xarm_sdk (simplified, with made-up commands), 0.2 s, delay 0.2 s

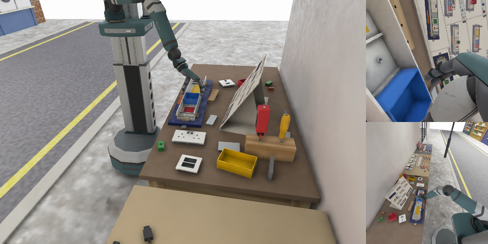R 470 546 78, 49 -3 -87, 4 100 -1, 93, tips 15 -8 124, 23 99 126, 7 100 125. Base. Camera 1704 692 688, -83 -14 -54, -14 99 -3
arm.set_servo_cartesian([469.8, 546.5, 78.2, -179.6, 29.4, 177.6])
arm.set_gripper_position(821)
arm.move_thumb(15.3, -8.1, 124.1)
arm.move_index(23.3, 99.1, 125.6)
arm.move_middle(7.0, 100.1, 125.3)
base.move(0.0, 0.0, 0.0)

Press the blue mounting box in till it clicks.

arm.set_servo_cartesian([469.8, 546.6, 80.1, -179.6, 29.5, 177.6])
arm.set_gripper_position(775)
arm.move_thumb(15.3, -0.9, 124.5)
arm.move_index(23.7, 95.1, 125.5)
arm.move_middle(6.1, 95.4, 125.5)
